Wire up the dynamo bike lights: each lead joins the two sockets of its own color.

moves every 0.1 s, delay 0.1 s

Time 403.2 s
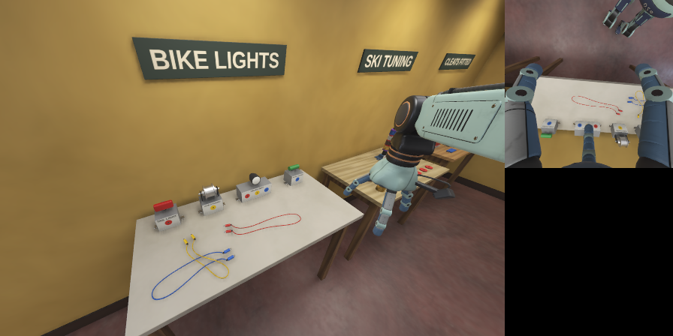C532 R585582335501600500400501496142t500418647i571541647m429541647e555513254 E498532

hold
B503499502
B510498507
B521496515
B532493523
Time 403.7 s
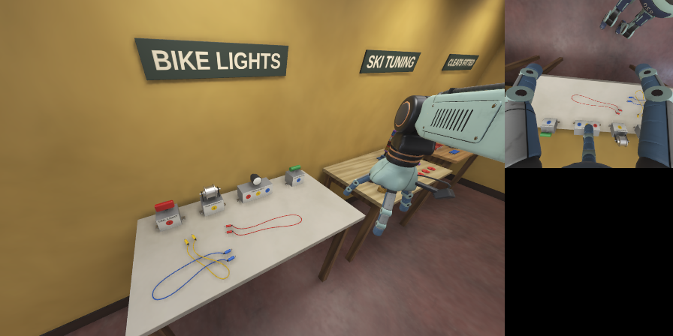C531 R585582335501600500400501496142t500418647i571541647m429541647e556513255 E498532

B541491529
B549490534
B556490539
B561489543
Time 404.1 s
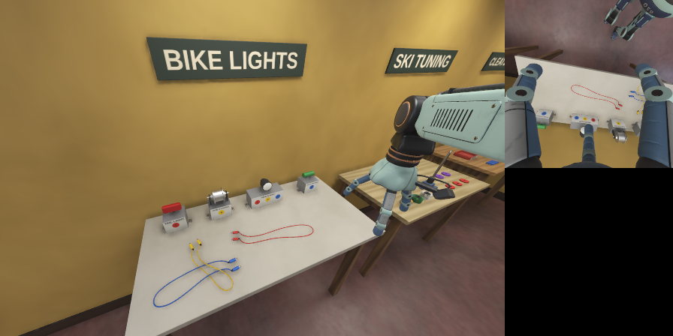C532 R585582335501600500400501496142t500418647i571541647m429541647e555513254 E498532

B564488545
B566488547
B566488547
B563489545
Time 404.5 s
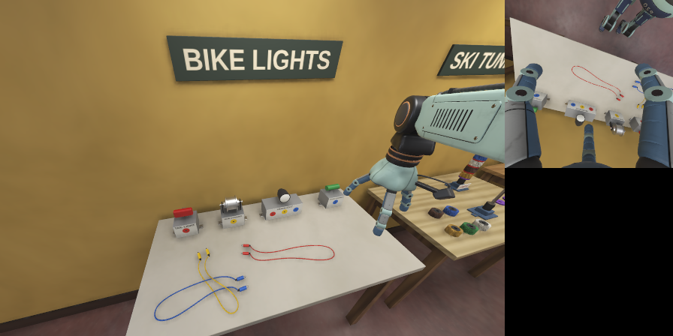C532 R585582335501600500400501496142t500418647i571541647m429541647e555513253 E498532

B560489543
B554490539
B547491534
B539492528
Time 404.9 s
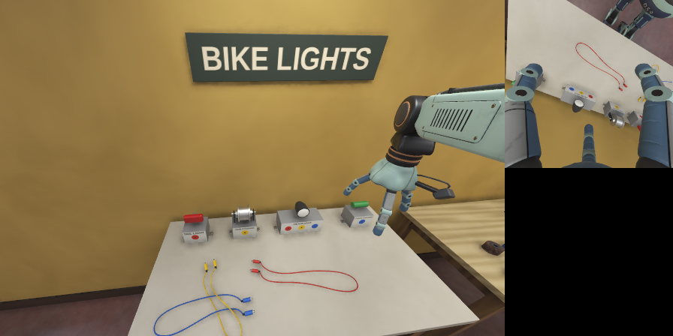C532 R585582335501600500400501496142t500418647i571541647m429541647e555513253 E498532

B531494521
B520496514
B509498507
hold
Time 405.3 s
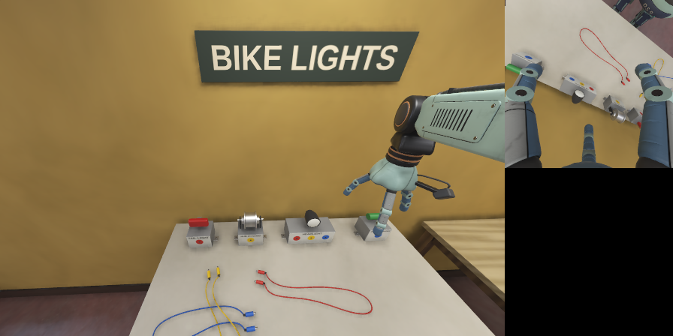C532 R585582334501600499400501496142t500418647i571541647m429541647e555513253 E498532

hold
hold
hold
hold
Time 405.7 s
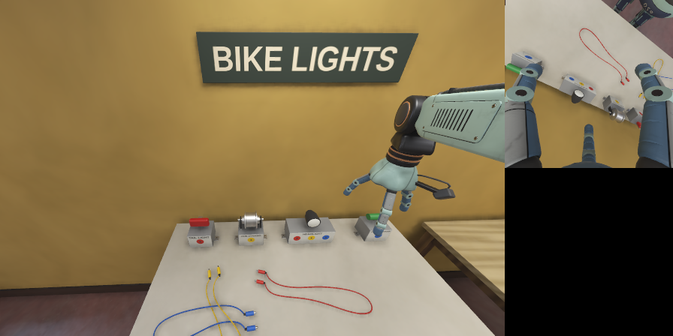C532 R585582335501600500400501496142t500418647i571541647m429541647e555513254 E498532

hold
hold
R500501500
R500505500e500505500
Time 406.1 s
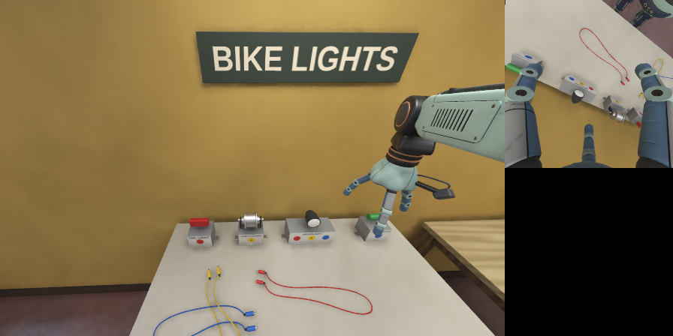C532 R585582335501600500400501496142t500418647i571541647m429541647e555513254 E498532

R500512499e500513500
R500518498e500521500
R500521498500500500500e500524500
R500526500e500524501
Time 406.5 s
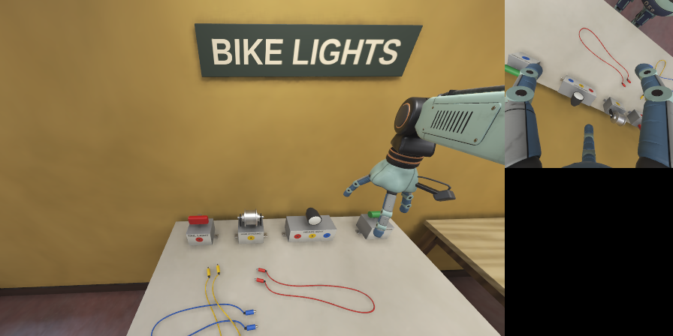C532 R585583334501600499400501496142t500418647i571541647m429541647e555513254 E498532

R500523502e500522501
R500520502e500521500
R500519500e500521500
R500519500e499520500
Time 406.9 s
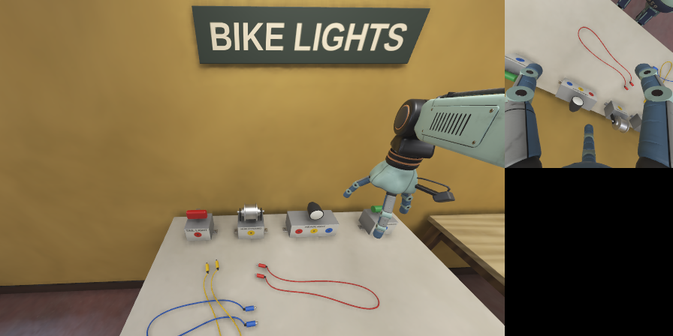C532 R585583334501600499400501496142t500418647i571541647m429541647e555514253 E498532

R500520500e500520500
R500520501e499520500
R500519500e499520500
R500520500e499520500
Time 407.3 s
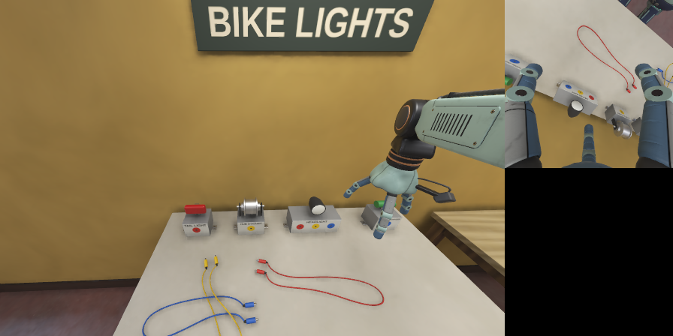C532 R585583333501600499400501496142t500418647i571541647m429541647e555514253 E498532

R500521500e499520500
R500521501e499520501
R500521501e499520501
R500518500e498520500
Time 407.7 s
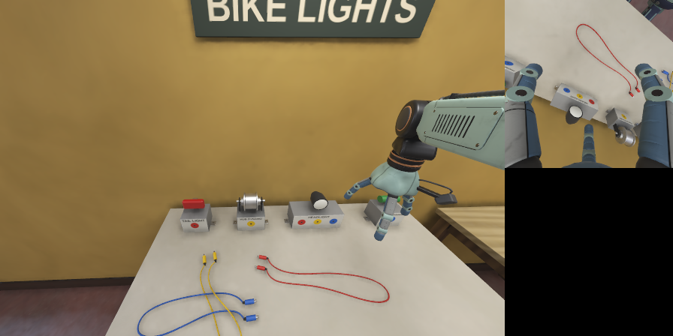C532 R585584332501600500400501496142t500418647i571541647m429541647e555514252 E498532

R500512499e498519499
hold
hold
hold
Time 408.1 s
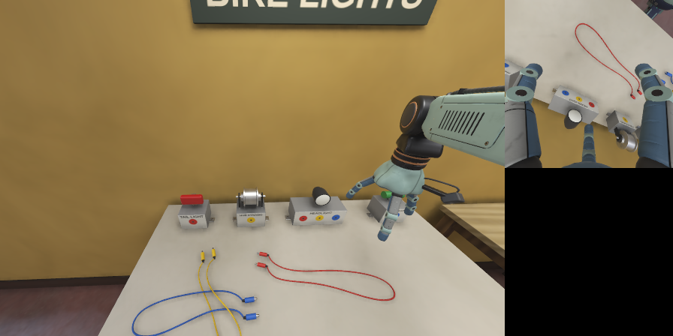C532 R585581331501600500400501496142t500418647i571541647m429541647e554514250 E498532

hold
hold
hold
E500513
E500535
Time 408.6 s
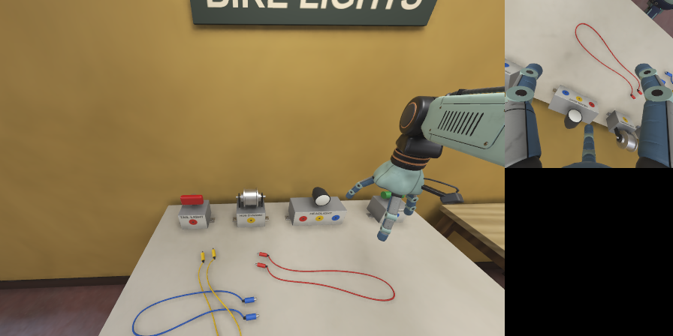C532 R585582331501600499400501496142t500418647i571541647m429541647e554513251 E498533

E500555
E500557
E500540
hold
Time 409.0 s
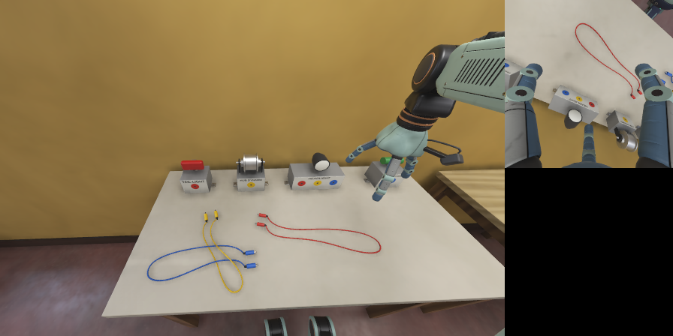C545 R585577333501600499400501496142t500418647i571541647m429541647e554509253 E498545

hold
hold
hold
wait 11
R496503500501500500500t500507500i494497500m506497500
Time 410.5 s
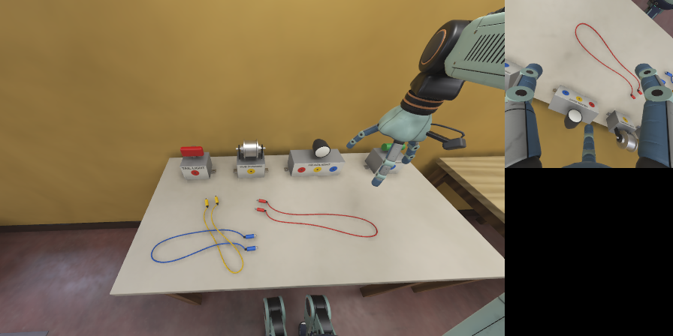C546 R585577334501600499400501496142t500418647i571541647m429541647e554509253 E498546

R491506500501501500500t500512500i490494500m510494500
R485509499501502500500t500511500i490494500m510494500
R481512499501502501500t500509499i491495499m509495499
R477514500501502501500t500506500i491495500m509495500
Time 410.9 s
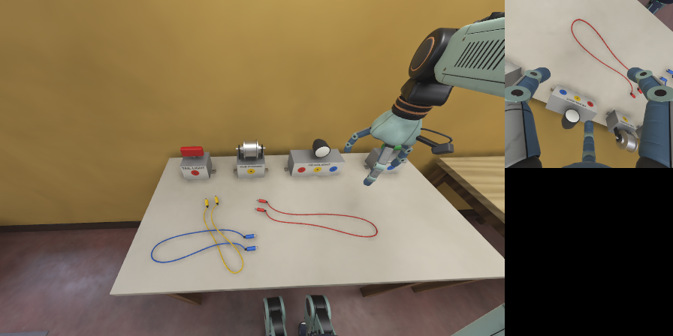C546 R579581334500600501400500498120t500432647i559534647m441534647e553508251 E498546

R476515500502502501500t500505500i490495500m510495500
R476515499502502501500t500505500i490494500m510494500
R475515499501502501500t500507500i490494500m510494500
R475515500501502501500t500508500i490494500m510494500
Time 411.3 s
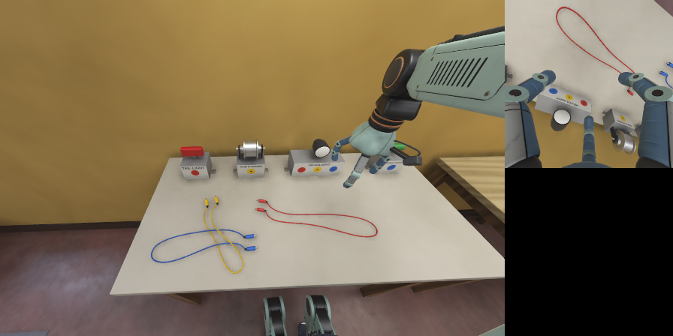C546 R569587334499600503400499501096t500439647i547527647m453527647e552507249 E498546

R476515500502502501500t500508500i490494498m510494498
R476515499502502501500t500508500i490494494m510494494
R476514499502502501500t500509500i490494489m510494489
R476515500502503500500t500508500i489494488m511494488
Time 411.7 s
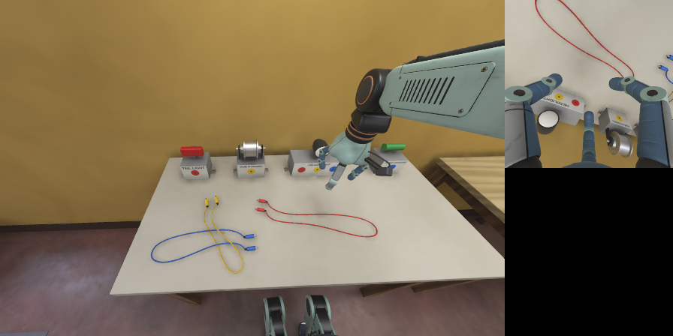C546 R558594334499600506400499504068t500450647i533519641m467519641e552507247 E498546

R476515500t500512494i490494492m510494492
R476515499501502501500t500512489i491495496m509495496
R476515500502502501500t500512488i497498499m503498499
R476515499502502501500t500511492i497498500m503498500
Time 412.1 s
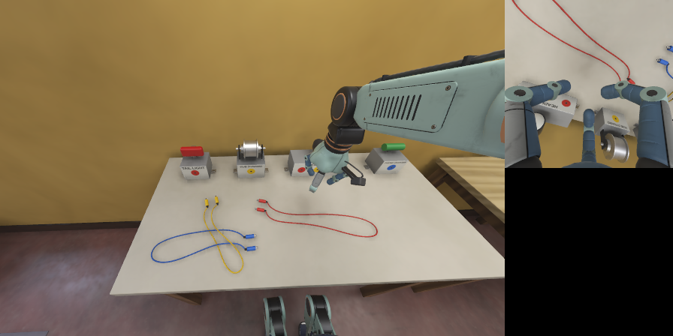C546 R548601334499600508400498508042t500465637i523513633m477513633e552507248 E498546

R476515499502502501500t500509496
R476515500501502501500t500507499
R476516500501502501500t500496502i496498498m504498498
R476516499502503501500t500502498i488493492m513493492
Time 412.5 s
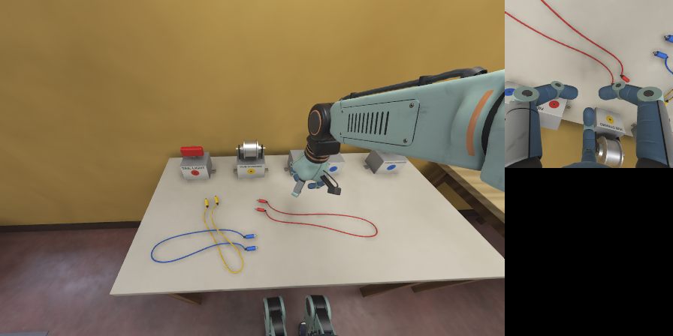C546 R536608333499599511401497512032t500472634i519511632m481511632e552508250 E498546

R477516499t500503499i501500500m499500500
R477516499502502501500i504502502m496502502
R477517500502502501500
R478518500502502500500
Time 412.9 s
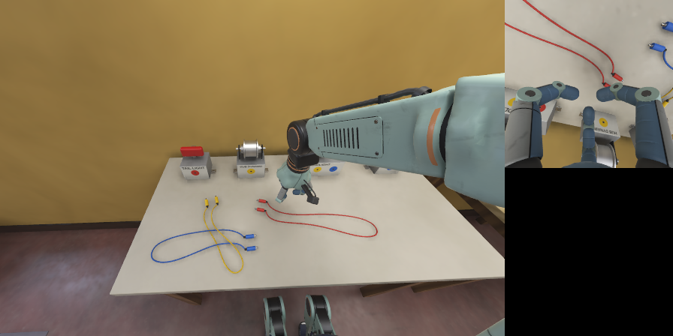C546 R527614333498599513401496515030t500476633i520511632m480511632e550509254 E498546

R478518500501502500500
R479519499501502501500
R480520499502502501500
R481520500502502501500
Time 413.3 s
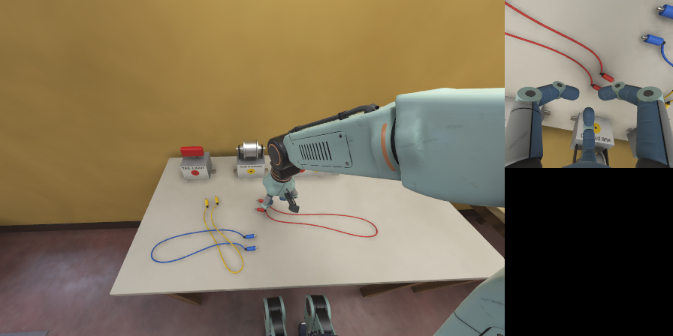C546 R516624333499599516402496518031t500476633i521512632m480512632e547511259 E498546

R482520500502502501500
R486519500501502500500
R489517499501502500500
R492512500
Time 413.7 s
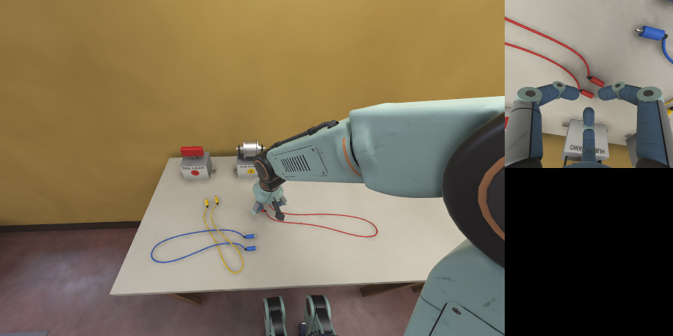C546 R511631333499598518402495521031t500476633i521512632m480512632e544513265 E498546

R495508500
R497504500
R499502500
R500501500
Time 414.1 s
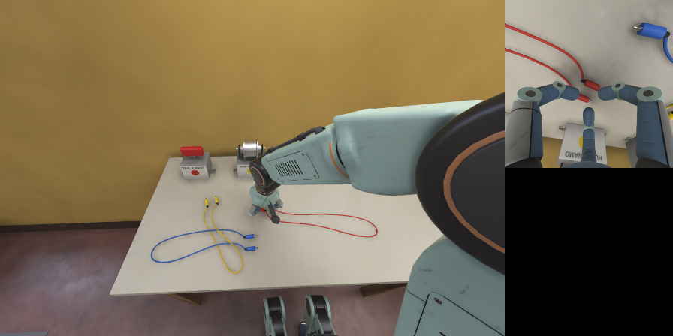C546 R510633333499598518402495521031t500476633i521512632m480512632e542514266 E498546

hold
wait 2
R500502500
R501504500
R502506500
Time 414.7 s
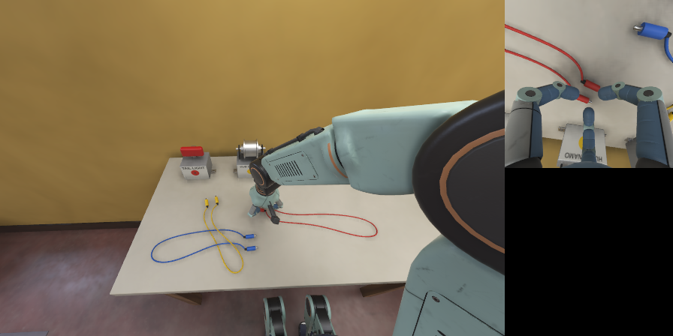C546 R510634333499598518402495521031t500476633i521512632m480512632e542514267 E498546

R502506499
R501505499
R501505500501499500500
R501505500
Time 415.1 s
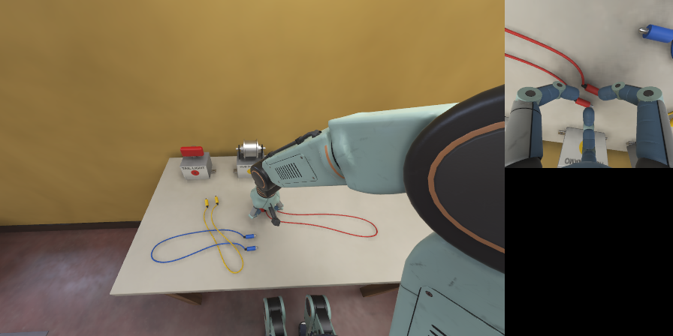C546 R510637333499598519402495520031t500476633i521512632m480512632e542515268 E498546

R501505500
R501505500
R501506500
R501506500500499500500
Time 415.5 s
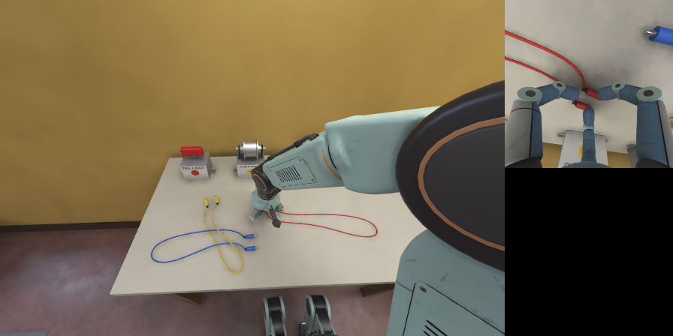C546 R511639333498598519402495520031t500476633i521512632m480512632e541515269 E498546

R500505500
R500505500
R500506500
R501506500
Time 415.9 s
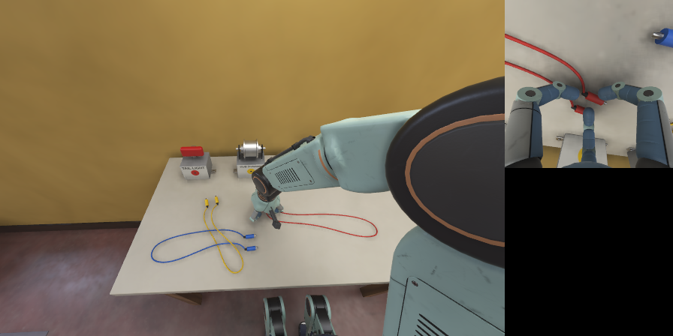C546 R511642333498598519402495519031t500476633i521512632m480512632e541516271 E498546

R501505500
R500505500
R500500500
R500499500i501501502
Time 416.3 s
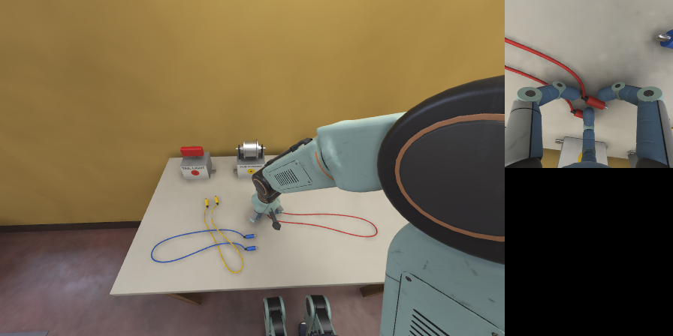C546 R511643333498598519402495519031t500476633i520511631m480512632e540517272 E498546

hold
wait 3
Rt500504500i498499501m503499501
Rt500506500i495497500m505497500
R500500500t500502499i497498499m503499499
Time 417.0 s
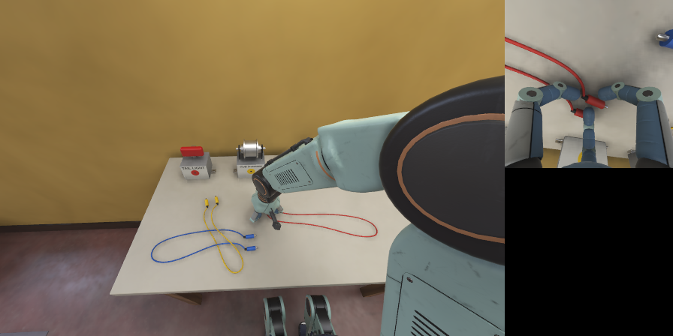C546 R511643333498598519402495519026t500480633i519511633m482511633e540516271 E498546

Rt500502499i497498498m503498498
Ri498499499
Rt500501501i499500501m501499501
Rt500504501i497498502m503498502
Ri497498501m503498501
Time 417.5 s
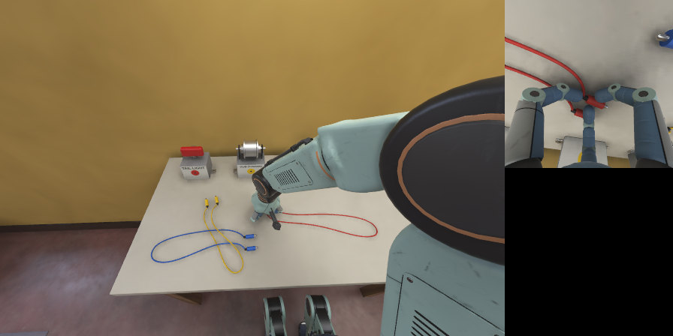C546 R511643333498598519402495519020t500481632i516509632m485509632e540516271 E498546

Rt500505500i496498500m504498500
Rt500501499i497499498m503499498
Rt500502499i497498498m503498498
Ri497498498m503498498
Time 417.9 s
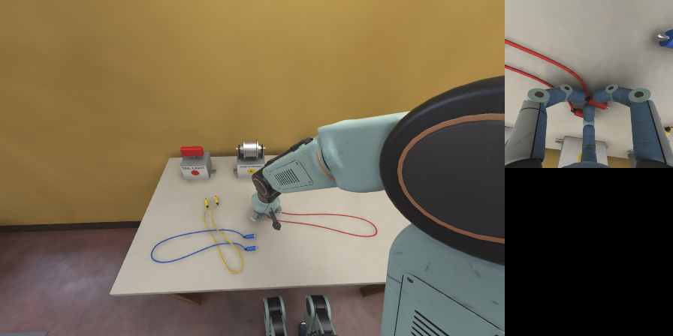C546 R511643333498598519402495519013t500485632i513507633m487507632e540516271 E498546

Rt500502499
R500501500
hold
hold
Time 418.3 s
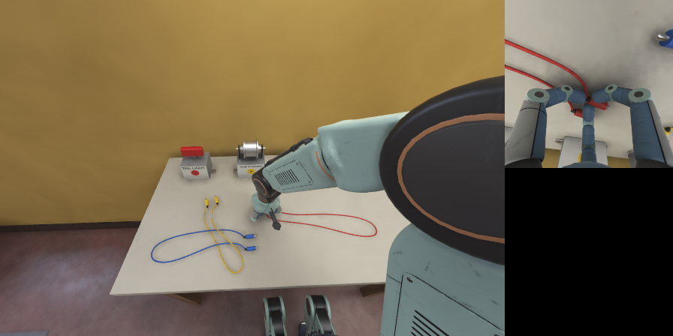C546 R511643333498598519402495519012t500486632i513507632m487506632e540517272 E498546

R500495500
R501488500499501500500
R504480501499505500500
R508475503499509501500
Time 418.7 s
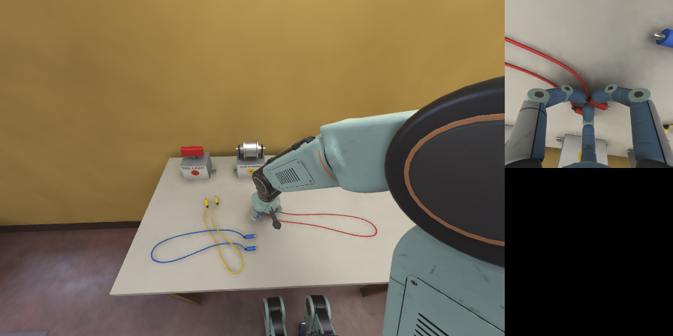C546 R512638333499598518403495522012t500486632i513507632m487506632e542515269 E498546

R516476505498516501500
R524480506497522502500
R529486508497525502500
R533491509497527502500
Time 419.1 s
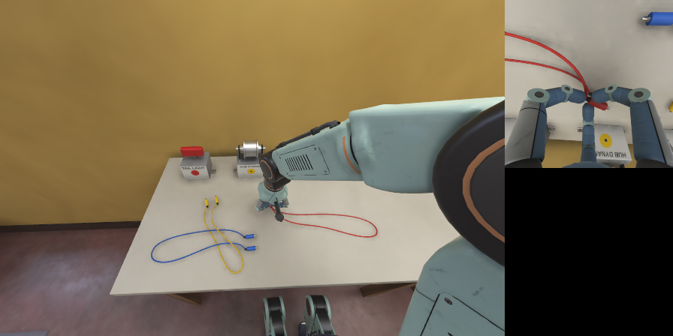C546 R520630335500599515411493546012t500486632i513507632m487506632e546513264 E498546

R535495510498527503500
R536498510498527503500
R537501509498528503500
R537504509499528503500
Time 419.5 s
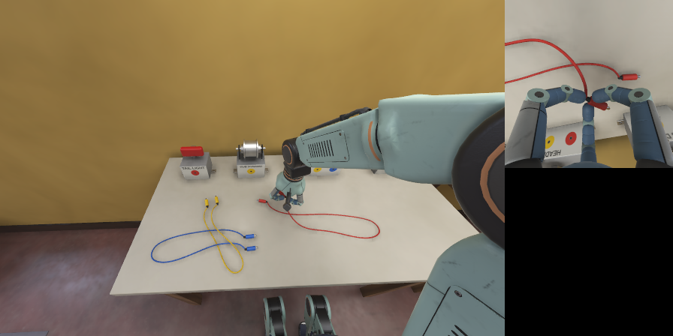C546 R535628339501599511437492578012t500486632i513507632m487506632e549513266 E498546

R536506512499527503500
R533507516499527503500
R527507522500527503500
R521507527501524502500
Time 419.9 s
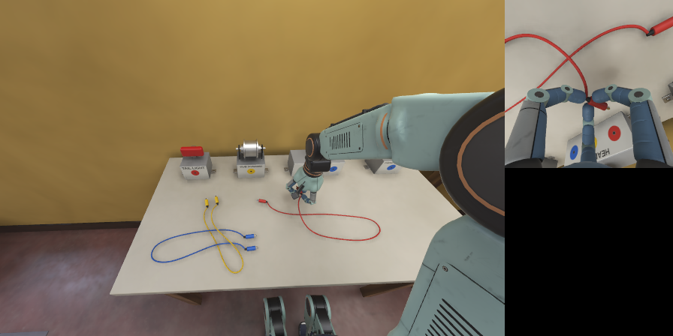C546 R550630345500600509475491596012t500486632i513507632m487506632e552516272 E498546

R513506531501516501500
R506506533500509501500
R502505528
R500503520501501500500
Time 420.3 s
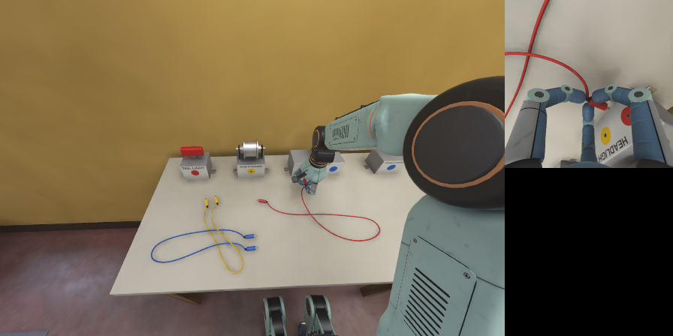C546 R555633358499600509497491600012t500486632i513507632m487506632e553522282 E498546

R499501511
R499500505
hold
hold
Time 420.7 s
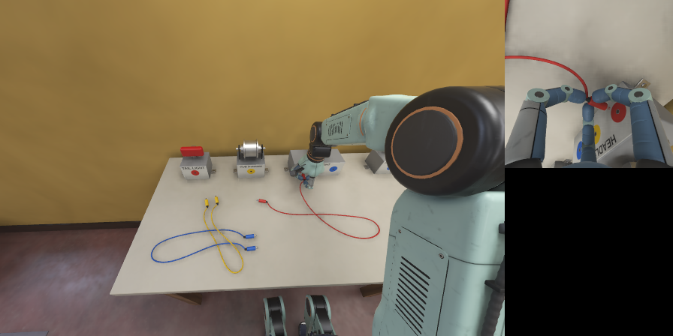C546 R554634363500599510497490599012t500486632i513507632m487506632e553524284 E498546

hold
R500500501
R500500503
R500500504
R500500505500499500500
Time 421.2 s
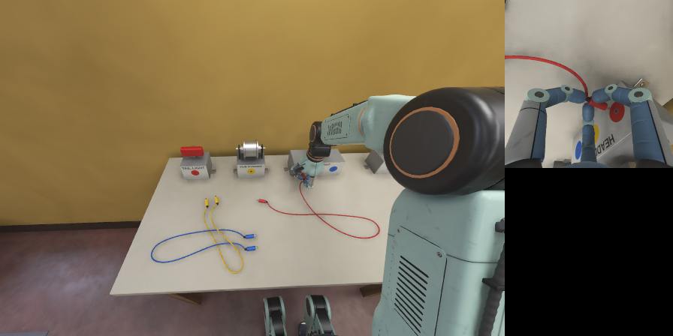C546 R554634364500599510497490599012t500486632i513507632m487506632e553524285 E498546

R500500505
R500500505
R500500504
R500500505
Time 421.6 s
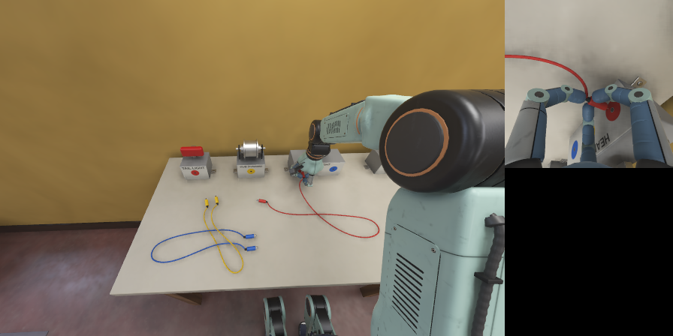C546 R554634366500599510496490599012t500486632i513507632m487506632e553525286 E498546

R500500505
R500500505
R499500504
hold
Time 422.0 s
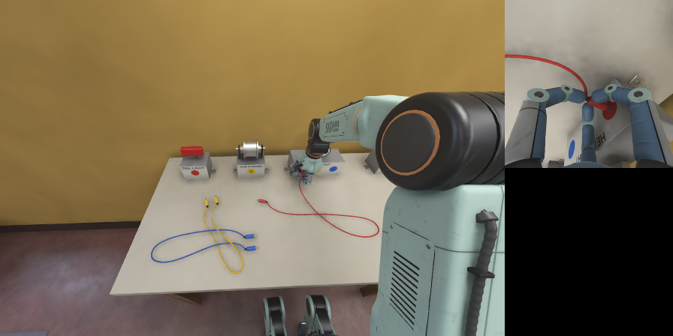C546 R554634368500600510496490599012t500485632i512506632m487505632e553526288 E498546

R500500499
R501499499
hold
hold
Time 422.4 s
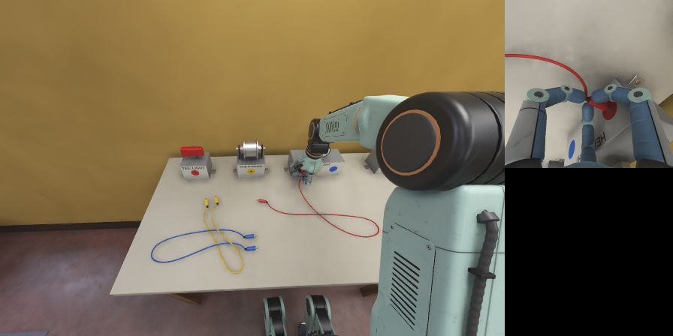C546 R554634367500599510496490599012t500486632i512506632m487506632e553526287 E498546

hold
hold
R500500500502500500500t500504497i494498496m507498496
R500499500505500500500t500508496i489495493m511495493
R500498500506500500500t500510494i486493490m514493490
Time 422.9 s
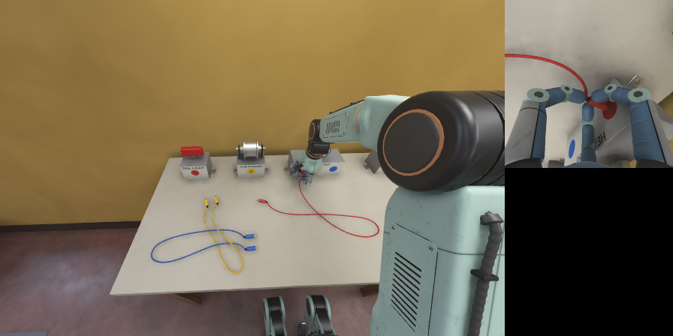C546 R554634367500599514496486599011t500487631i512506632m488505632e553525286 E498546

R500498500505500500500
R500499501504499500500t500508495i486493489m515494489
hold
R500500502
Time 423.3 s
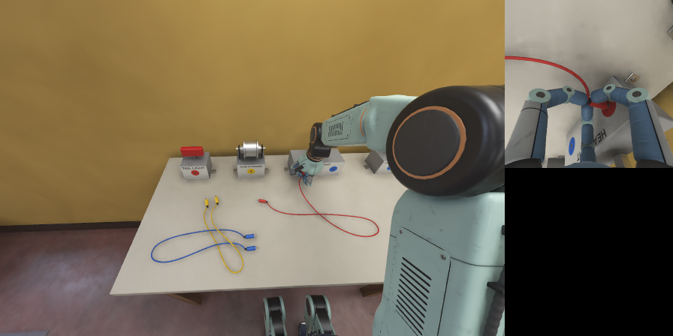C546 R554633367499598519495481598008t500489630i512505632m488504632e553523284 E498546

R500500504
R500500506
R500500507
R500500508
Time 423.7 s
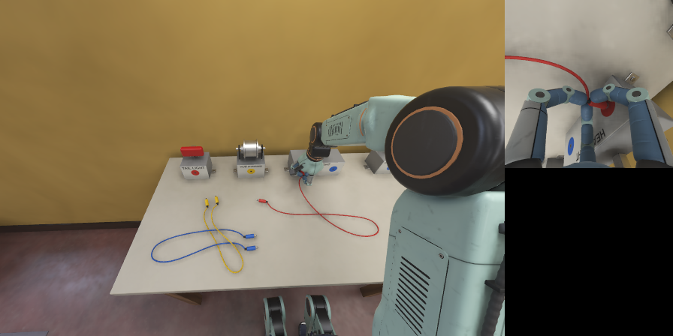C546 R554633369499598519495481598008t500488630i512504632m488503632e553524285 E498546

R500500508
R500499509
R499499511
R499499512
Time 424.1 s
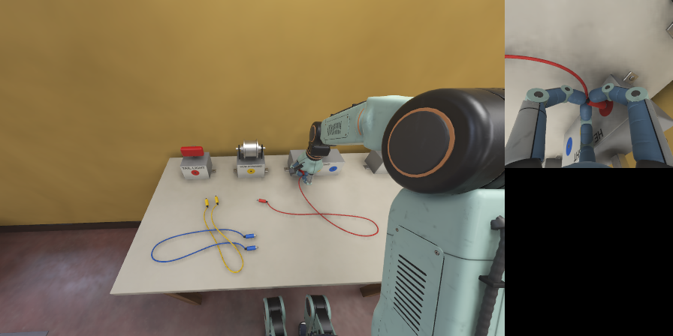C546 R554633370499598519495481598009t500487630i512502632m488502632e553525286 E498546

R500500511
R500499511
R500499513
R499499514
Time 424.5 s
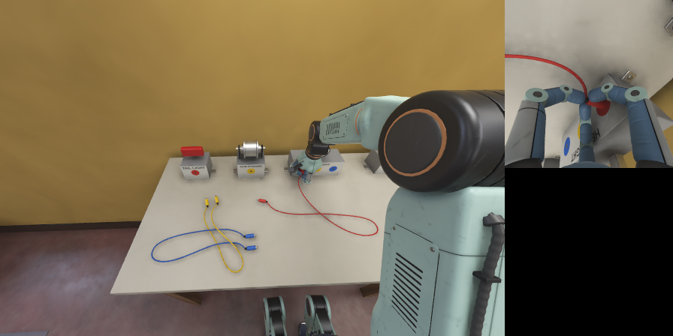C546 R554633371500598519496481598010t500485631i512501631m488500632e553525288 E498546

R500501502500500500500
R500500501
R500500503
hold
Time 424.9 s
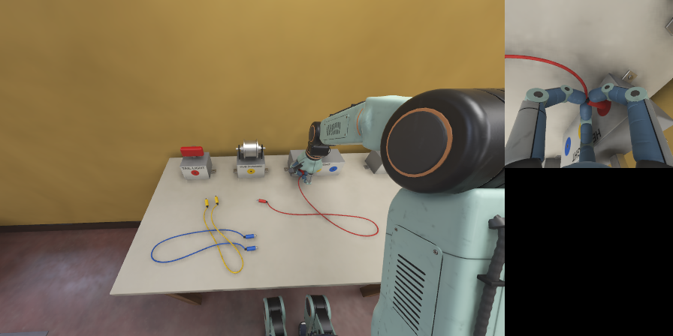C546 R554633370500598519496481598009t500486631i512502632m488502632e553525286 E498546

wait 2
R500499504t500510496i487497491m513497491
R500499503t500508496i488498492m512498492
R500499501t500508497i489499493m511499493
R500499499t500507497i490499493m510499493
R500499498t500506498i491499494m510499494
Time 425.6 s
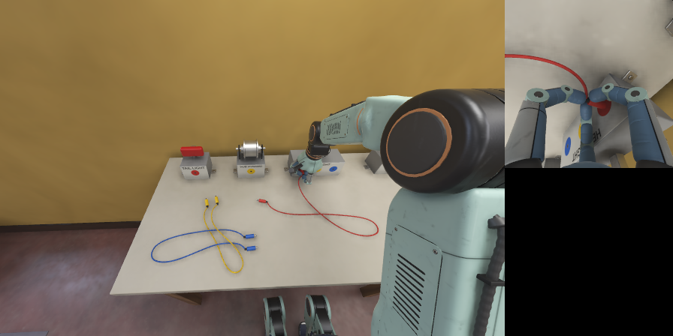C546 R554633370500598519496481598009t500487631i512503632m488503632e553524285 E498546

R500499498
R500499498i491497494m509497494
R500499498m509497494
hold
